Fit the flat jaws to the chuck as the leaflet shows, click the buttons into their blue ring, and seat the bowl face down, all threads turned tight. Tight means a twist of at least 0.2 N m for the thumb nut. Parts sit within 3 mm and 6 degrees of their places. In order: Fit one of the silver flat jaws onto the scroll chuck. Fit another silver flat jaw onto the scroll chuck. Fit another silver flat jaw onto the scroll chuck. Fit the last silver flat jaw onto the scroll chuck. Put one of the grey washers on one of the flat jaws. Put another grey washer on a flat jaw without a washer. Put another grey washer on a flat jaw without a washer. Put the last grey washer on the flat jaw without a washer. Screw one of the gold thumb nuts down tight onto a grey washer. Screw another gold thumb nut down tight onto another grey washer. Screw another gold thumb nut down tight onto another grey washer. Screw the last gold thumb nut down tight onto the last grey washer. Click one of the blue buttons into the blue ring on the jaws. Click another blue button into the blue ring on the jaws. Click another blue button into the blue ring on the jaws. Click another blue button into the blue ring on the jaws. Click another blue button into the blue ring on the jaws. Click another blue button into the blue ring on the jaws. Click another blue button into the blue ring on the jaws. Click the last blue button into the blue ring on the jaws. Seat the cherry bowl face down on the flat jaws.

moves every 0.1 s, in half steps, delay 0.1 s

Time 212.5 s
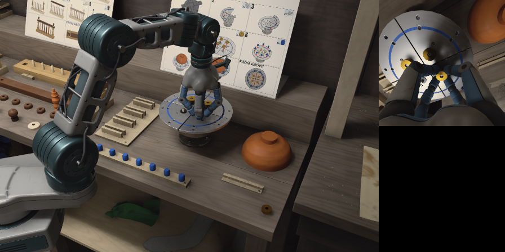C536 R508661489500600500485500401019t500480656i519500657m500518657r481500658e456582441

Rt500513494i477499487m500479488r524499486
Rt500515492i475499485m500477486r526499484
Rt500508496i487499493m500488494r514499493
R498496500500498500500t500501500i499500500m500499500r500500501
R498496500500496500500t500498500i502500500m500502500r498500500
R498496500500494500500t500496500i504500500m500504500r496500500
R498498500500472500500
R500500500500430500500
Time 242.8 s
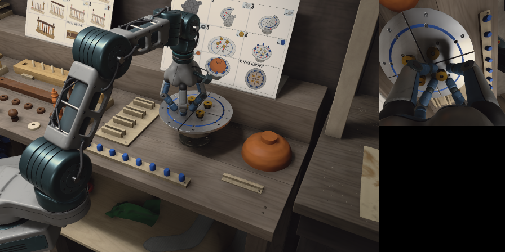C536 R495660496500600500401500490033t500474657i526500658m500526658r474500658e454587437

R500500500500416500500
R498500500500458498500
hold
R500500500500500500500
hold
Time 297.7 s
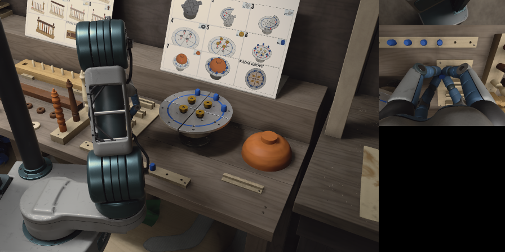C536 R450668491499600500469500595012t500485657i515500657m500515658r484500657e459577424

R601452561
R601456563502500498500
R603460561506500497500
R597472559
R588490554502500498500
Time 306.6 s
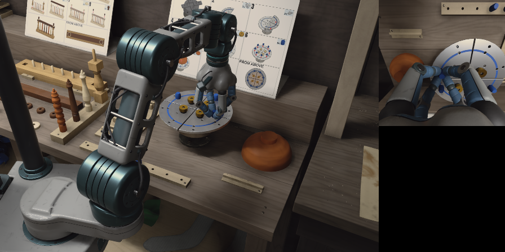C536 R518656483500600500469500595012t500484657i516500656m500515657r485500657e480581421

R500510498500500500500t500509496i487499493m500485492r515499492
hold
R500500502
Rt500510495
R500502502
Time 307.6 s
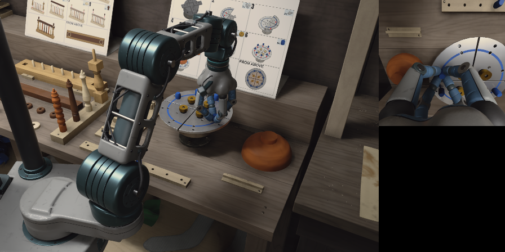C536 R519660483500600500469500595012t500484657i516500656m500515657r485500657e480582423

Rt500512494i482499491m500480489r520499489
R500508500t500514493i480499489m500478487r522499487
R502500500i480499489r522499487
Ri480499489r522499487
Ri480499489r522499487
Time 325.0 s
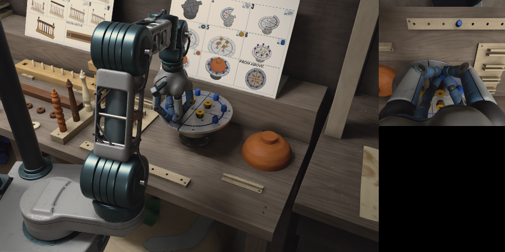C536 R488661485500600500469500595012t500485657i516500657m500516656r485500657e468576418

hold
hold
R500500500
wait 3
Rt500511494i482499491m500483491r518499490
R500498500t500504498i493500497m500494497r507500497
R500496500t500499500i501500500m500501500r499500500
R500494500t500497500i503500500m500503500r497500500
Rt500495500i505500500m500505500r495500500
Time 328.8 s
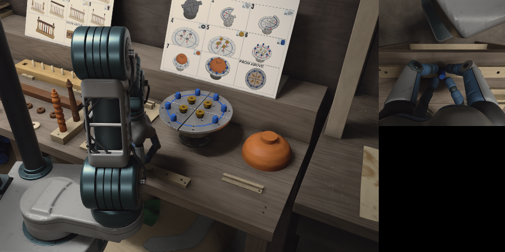C536 R462686463500600500469500595027t500477657i522500657m500522658r478500658e461574408

Rt500505500i495500500m500494500r505500500
Rt500505500i495500500m500494500r505500500
Rt500505500i495500500m500494500r505500500
Rt500502498i495500497m500495497r505500497
Rt500508495i487500492m500486492r513500492
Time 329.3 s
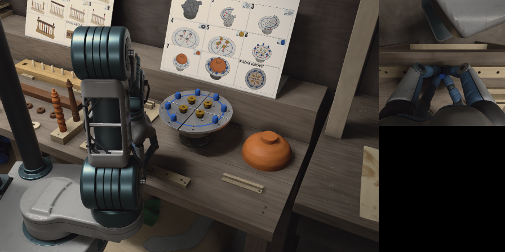C536 R462686463500600500469500595014t500483658i517500658m500516659r483500658e461574408

Rt500513492i479500487m500479486r521500487
R500498500t500514492i478500487m500478486r522500487
R500482500t500513493i479500488
R502462500r521500488
R514434504
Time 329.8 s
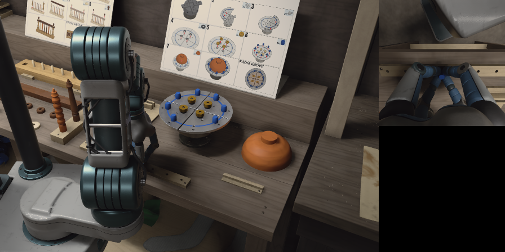C536 R462684463500600500469500595012t500484656i515500657m500515657r484500657e461573407

R527414509
R548408518
R569412525
R585422529500500500500
R595434532502500500500
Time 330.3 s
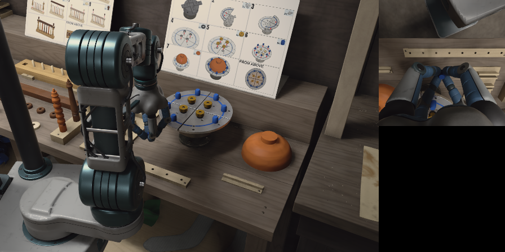C536 R474662467500600500469500595012t500484656i515500657m500515657r485500657e462572400

R603448533508500497500
R607462534511500493500
R597490530504500497500
R579516528494500501500
R548534520490500503500
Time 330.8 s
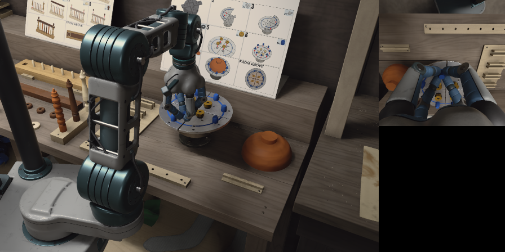C536 R499653475501600505469496595012t500484656i515500657m500515657r485500657e467573407

R519536508
R502524498
R500510498
R500502500498500500500
R500500500498500500500
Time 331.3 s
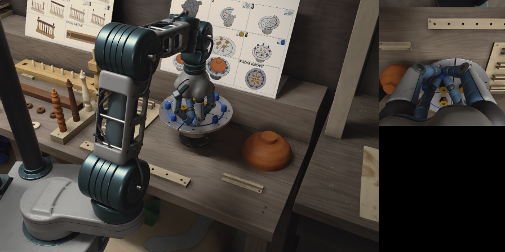C536 R503659477500600501469499595012t500484656i515500657m500515657r485500657e472576414

hold
hold
hold
R500504502
R498508500
R498510500
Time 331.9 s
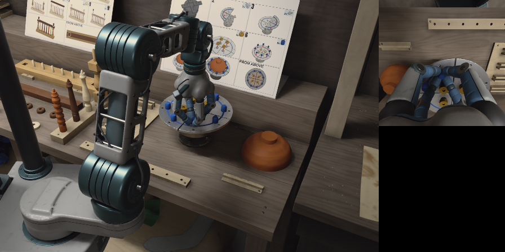C536 R503659477500600500469500595012t500484656i515500657m500515657r485500657e472576415

R500510500
R500510500
hold
R500498500
R500496500
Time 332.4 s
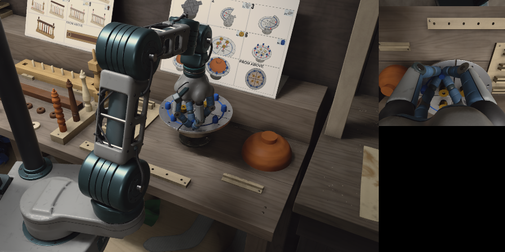C536 R503661477500600500469500595012t500484656i515500657m500515657r484500657e472576415

hold
hold
R500500500
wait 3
R500498500t500508496i486500492m500486492r514500492
R500496500t500502499i497500498m500497498r503500498
R500494500t500498500i502500500m500501500r498500500
Rt500497500i503500500m500503500r497500500
Rt500494500i507500500m500508500r493500500
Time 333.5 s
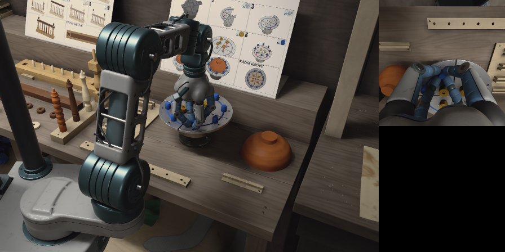C536 R503661477500600500469500595016t500482657i518500657m500517657r482500657e472576415

Rt500480500i520500500m500522499r480500500
Rt500478501i522500500m500523500r478500500
Ri517500500r483500500
Rt500493500
hold
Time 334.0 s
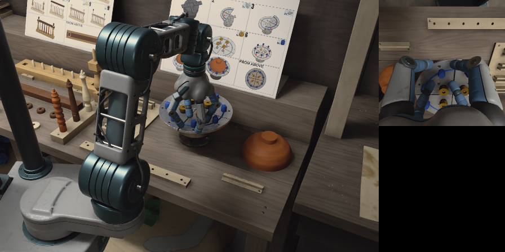C536 R503660477500600500469500595062t500459657i539500657m500540657r461500657e472576415

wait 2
R500494500
R500478498
R510462499504500499500
R538456499511500493500
R573462497513500492500
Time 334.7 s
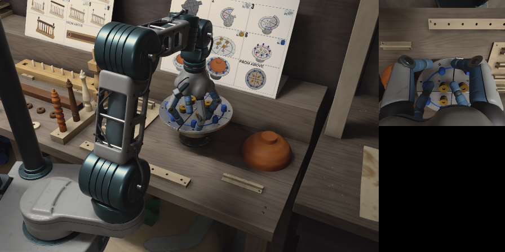C536 R503656477500600501469499595064t500458657i541500657m500542657r459500657e471575414

R599480498
R615500500498500500500
R619518503492500503500
R617526503489500505500
R613534500493502505500
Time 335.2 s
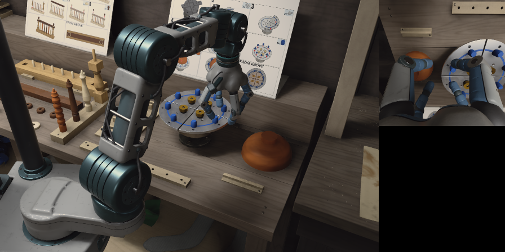C536 R528653478502600504468497595064t500458657i541500657m500542657r459500657e481579420

R609542502496502501500
R603550501498500500500
R587556501
R556562501
R528558502
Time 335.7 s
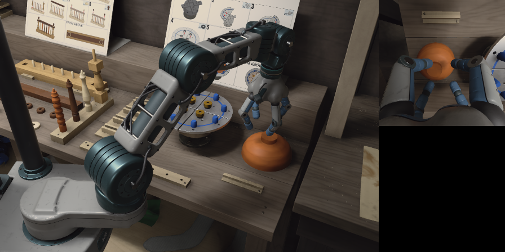C536 R555664478499600500469500595064t500458657i541500657m500542657r459500657e500594432

R508550501
R502538500
R500520502
hold
R498500500
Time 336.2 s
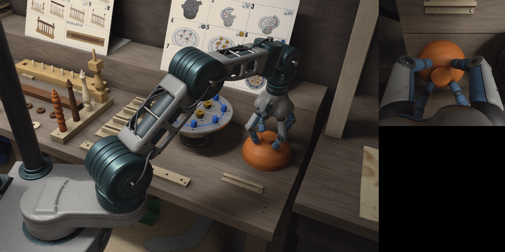C536 R559675478500600500469500595064t500458657i541500657m500542657r459500657e504598434

hold
Rt500501500i498500500m500498500r502500500
Rt500504500i496500500m500495500r504500500
Ri496500500r504500500
Rt500504500i496500500m500495500r504500500
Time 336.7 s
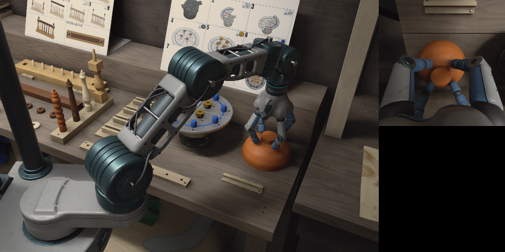C536 R559675478500600500469500595062t500459657i540500657m500540657r460500657e503598434

Rt500504500i496500500m500495500r505500500
Rt500504500i496500500m500495500
Rt500504500i496500500m500495500r505500500
Rt500504500i496500500m500495500r505500500
Rt500504500i496500500m500495500r505500500
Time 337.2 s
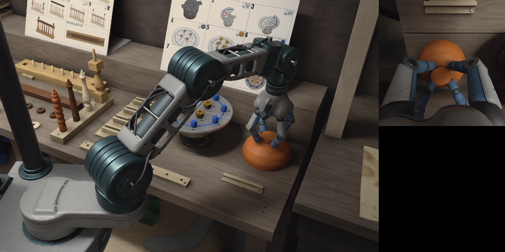C536 R559675478500600500469500595047t500466657i533500657m500532657r465500658e503598434

Rt500499500i496500500m500495500r506500500
Ri496500501m500494500r506500500
Rt500502500i498500500m500496499r504500499
Rt500511497i487500495m500485494r516500494
Rt500518493i476500488m500475487r526500487
Rt500521491i470500484m500469483r532500484
R498490500t500520491i471500485m500470484
R498472500i472500485r530500485
R500440500
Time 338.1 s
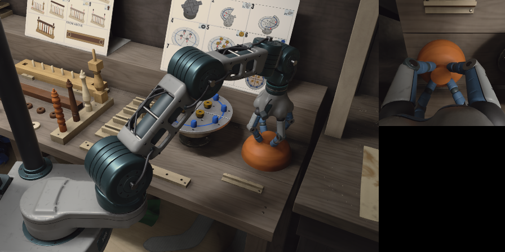C536 R559674478500600500469500595041t500468657i529500657m500528657r468500657e503597434

R500416500
R492398503
R479392509
R458400517e468464516
R438414524e440446529
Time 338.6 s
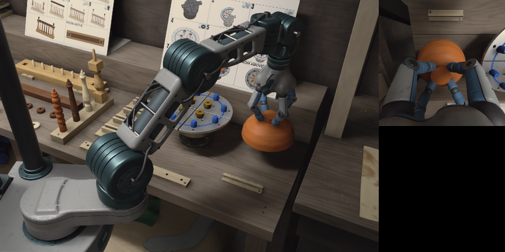C536 R557653479500600500469500595041t500468657i529500657m500528657r468500657e500593434

R421432532e416438544
R404448538e403444546
R394466541e394454543
R390480540e397464529
R388494542e409472515
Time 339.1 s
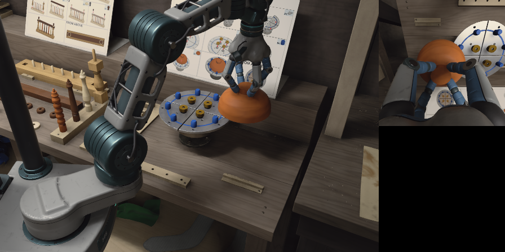C536 R537636487500600500469500595041t500468657i529500657m500528657r468500657e480579443

R390500542e425478505
R398506538e436484500
R409514535
R434522526
R464528514
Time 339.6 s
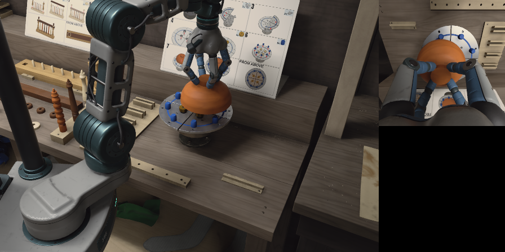C536 R509636497500600500469500595041t500468657i529500657m500528657r468500657e460574445

R485522504
R496510501
hold
hold
hold
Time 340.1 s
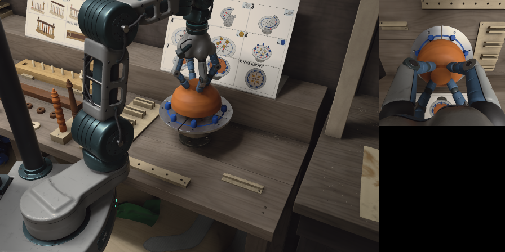C536 R504641499500600500469500595041t500468657i529500657m500528657r468500657e457573445

R500500498
R498504500i472501485r530501485
R498506502i472501485r530501485
R498508502i472501485r530501485
R498508500i472501485r530501485
R500510500i472501485r530501485
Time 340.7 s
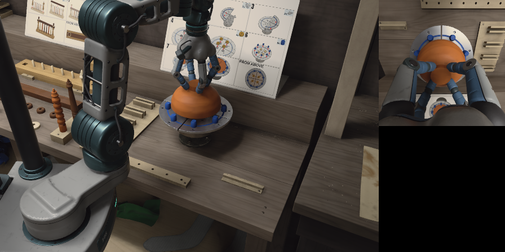C536 R504642499500600500469500595041t500468657i529500657m500528657r468500657e457573445

R500510500i472502485r530502485
R500510500i472502485r530502485
R500508500i472502485r530502485
R500508500i472502486r530502485
R500508500i472502486r530502485
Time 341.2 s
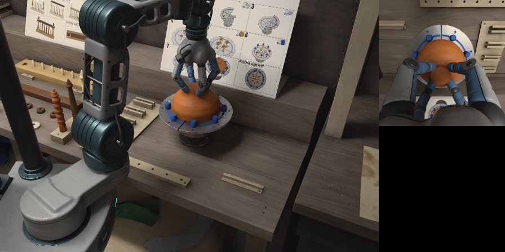C536 R504645499500600500469500595041t500468657i529500657m500528657r468500657e458573445

R500510498i472502486r530502485
R498508498i473502486r530502485
Ri472502486m500471485r529502486
R500504500t500520491i472502486r529502486
Ri473502486r529502486
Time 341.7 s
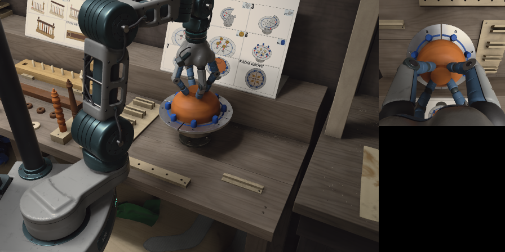C536 R504647499500600501469500595041t500468657i529500657m500528657r468500657e457573445

R500500500500500500500i473502486r529502486
Ri473502486r529502486
Ri473502486r529502486
Ri473502486r530502486
Ri473502486r529502486
Ri472502486r529502486
Rt500517493i476502489m500475488r525502489
Rt500507497i490501496m500489496r511501496
Rt500499500i501500500m500501500r499500500
Rt500497500i503500500m500503500r497500500
Rt500496500i504500500m500505500r496500500
